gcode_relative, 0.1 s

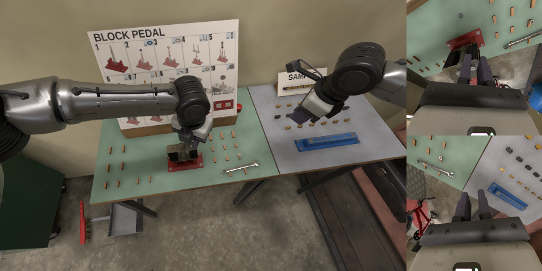R 481 -317 203, 13 12 -98, 66 -75 0, 17. L 482 -18 141, 0 0 -100, -53 -85 0, 15. Base. Head -8 60. Camera 226 -10 604, 49 -7 -87, -14 -99 0

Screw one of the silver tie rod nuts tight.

T2 G91 G1 X0.8 Y2.6 Z-0.2 A0.0 B0.0 C10.8 S7.4
